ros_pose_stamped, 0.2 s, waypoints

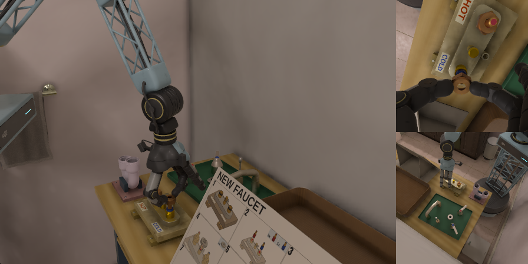R 620 -161 912, 3 1 -100, 73 69 3, 24, tips 0 -25 158, 30 95 176, 0 22 160, -30 106 172. Camera 597 -1047 1453, 11 93 -36, 99 -12 -1
pose: {position: {x: 0.6205, y: -0.1615, z: 0.9119}, orientation: {x: 0.395, y: 0.919, z: 0.010, w: 0.011}}
gripper: {position: 0.0235}
thumb: {thumb_x: 0.0000, thumb_y: -0.0251, thumb_z: 0.1582}
index: {index_x: 0.0303, index_y: 0.0950, index_z: 0.1759}
middle: {middle_x: 0.0000, middle_y: 0.0217, middle_z: 0.1601}
ring: {ring_x: -0.0303, ring_y: 0.1062, ring_z: 0.1715}

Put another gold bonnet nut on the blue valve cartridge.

pose: {position: {x: 0.6206, y: -0.1614, z: 0.9068}, orientation: {x: 0.395, y: 0.919, z: 0.012, w: 0.015}}
gripper: {position: 0.0085}
thumb: {thumb_x: 0.0000, thumb_y: -0.0163, thumb_z: 0.1541}
index: {index_x: 0.0303, index_y: 0.0949, index_z: 0.1760}
middle: {middle_x: 0.0000, middle_y: 0.0087, middle_z: 0.1540}
ring: {ring_x: -0.0303, ring_y: 0.1078, ring_z: 0.1708}
